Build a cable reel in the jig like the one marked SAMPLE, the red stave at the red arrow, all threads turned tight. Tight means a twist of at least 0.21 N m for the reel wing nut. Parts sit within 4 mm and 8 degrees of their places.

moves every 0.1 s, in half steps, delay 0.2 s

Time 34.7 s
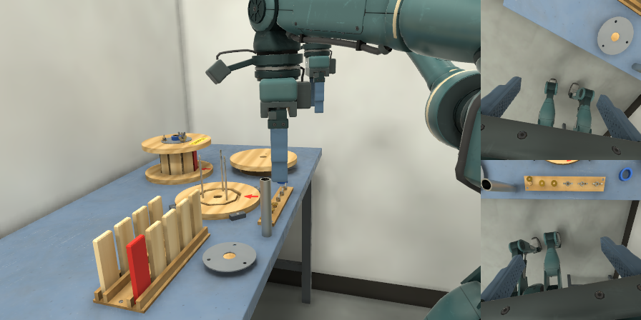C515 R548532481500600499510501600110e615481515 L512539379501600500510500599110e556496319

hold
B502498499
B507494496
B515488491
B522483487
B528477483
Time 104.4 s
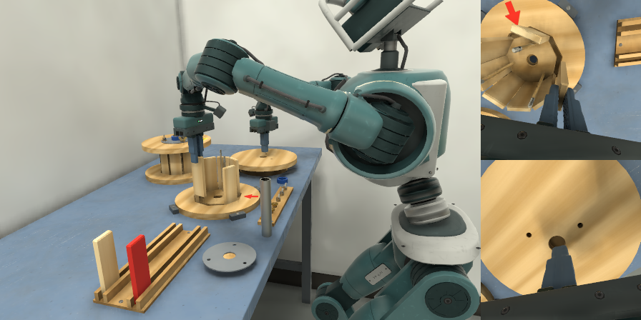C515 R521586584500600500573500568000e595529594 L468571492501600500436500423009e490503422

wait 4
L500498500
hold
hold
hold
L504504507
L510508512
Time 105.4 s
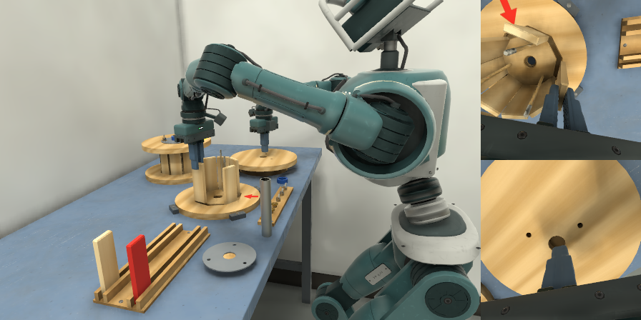C515 R521586584500600500573500568000e595529594 L468573492501600500436500423009e490504421

L509512511
L504518504
L500520500
L500516500
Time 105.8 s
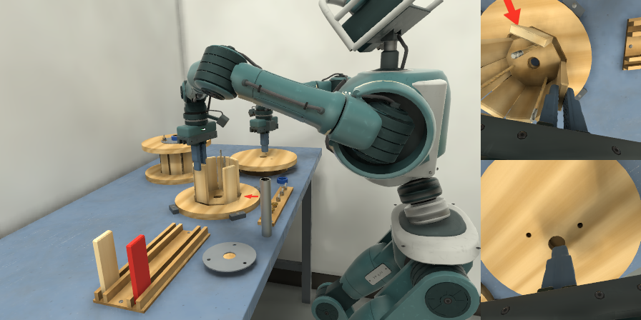C515 R521586584500600500573500568000e595529594 L469576494501600500436500423009e490505423

L500508500
hold
hold
hold
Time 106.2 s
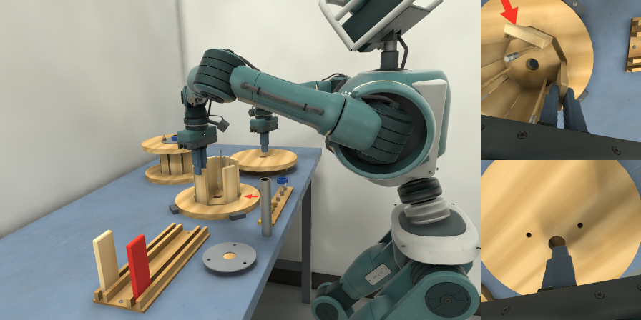C515 R521586584500600500573500568000e595529594 L469577494501600500436500423009e490506423

L500502500
hold
hold
L501504499500500500510
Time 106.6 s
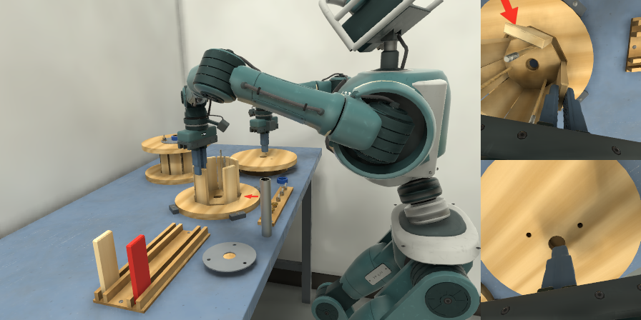C515 R521586584500600500573500568000e595529594 L469577494501600500436500423009e490506423

L501504499500500500509
hold
hold
L500488500
L500468500
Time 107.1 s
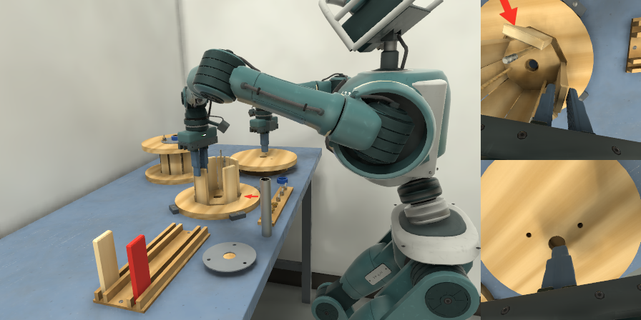C515 R521586584500600500573500568000e595529594 L469578494501600500436500423018e490506423

L497452492500504500510
L491450472500510500500
L480464445500518500500e501478452
L471484420500528500500
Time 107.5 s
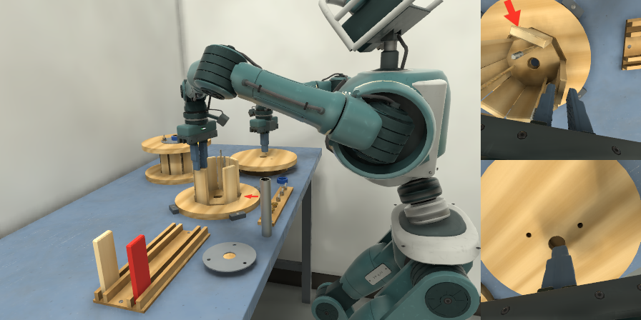C515 R521586584500600500573500568000e595529594 L469571492501600500435500424026e490502420

L466496408500534500500
L464500401499536501500
L464500401499536501500
L464500401499536499500
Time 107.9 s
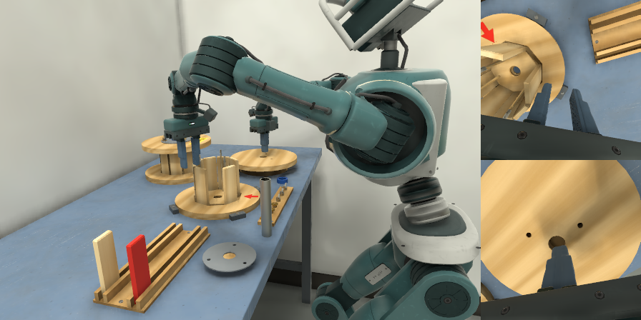C515 R521586584500600500573500568000e595529594 L461567472500600500418500443028e490502403

L464500401499536499500
L464500401500536500500e515512429
L464500401499538501500e518512434
L464500401499538501500e518516440
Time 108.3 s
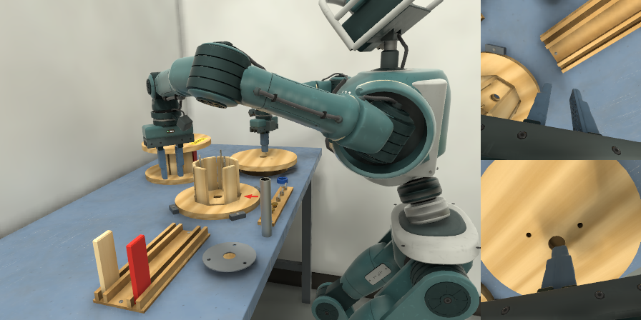C515 R521586584500600500573500568000e595529594 L454567452501600500406501465028e492505385

L463498402500536500500e518516446
L463498402500536500500
L466500402499536501500
L464500401497536500500
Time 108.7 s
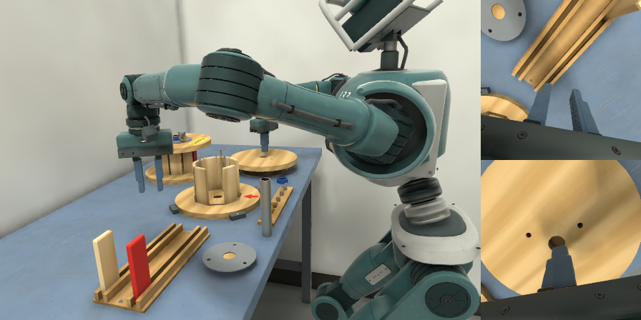C515 R521586584500600500573500568000e595529594 L446567431500600501400500492028e496509373

L464500403499536499500
L466500405500536500500
L471500417499530501500
L478500438499522501500
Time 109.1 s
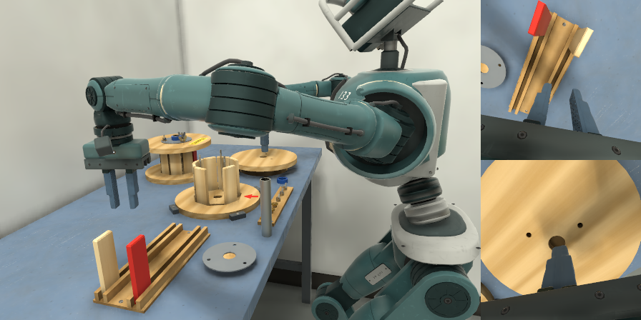C515 R521586584500600500573500568000e595529594 L438567409501600500402501519028e500513365

L488500466500514500500
hold
hold
hold
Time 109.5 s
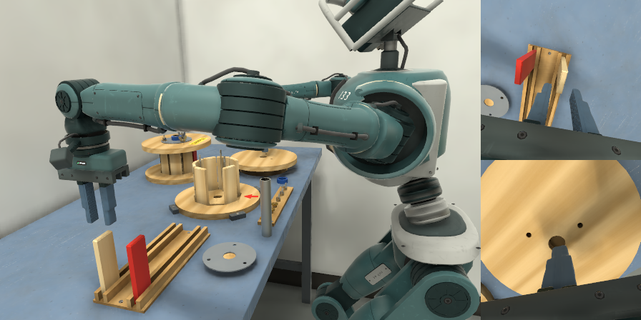C515 R521586584500600500573500568000e595529594 L434567398500600500406500533028e501515363

hold
hold
L499498501
hold
hold
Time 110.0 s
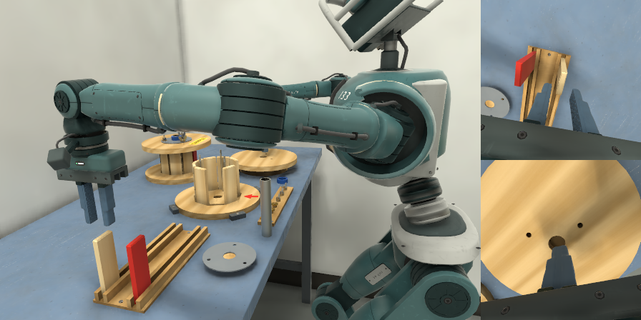C515 R521586584500600500573500568000e595529594 L434567398500600500406500533028e501514363

hold
L500514500500500500497
L500526500499500499497e499502501
L501536499e500502500
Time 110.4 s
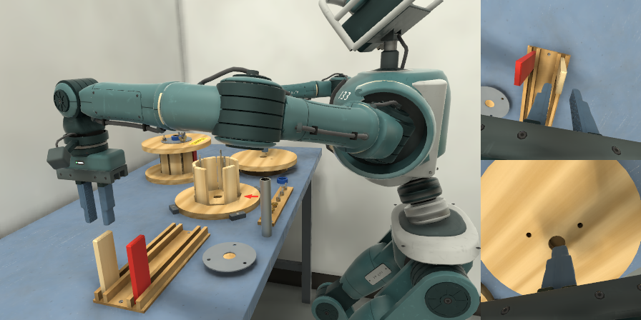C515 R521586584500600500573500568000e595529594 L434567398500600500406500533028e501515363

L500538500
L500536500
L500528500
L500514500
